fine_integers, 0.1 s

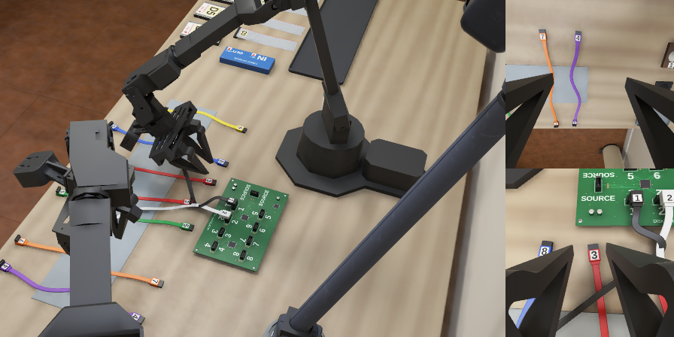R 274 -313 43, -65 -6 -76, -8 100 -2, 30. L 288 44 191, -2 4 -100, 2 100 4, 66. Camera -62 579 966, 19 -69 -70, -94 -32 7
27359,-31342,4332,864,-24298,530,2983,28778,4355,19113,-267,-31162,-599,6600

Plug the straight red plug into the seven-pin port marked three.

27509,-31479,4299,888,-24095,580,2983,28778,4353,19113,-259,-31154,-621,6600
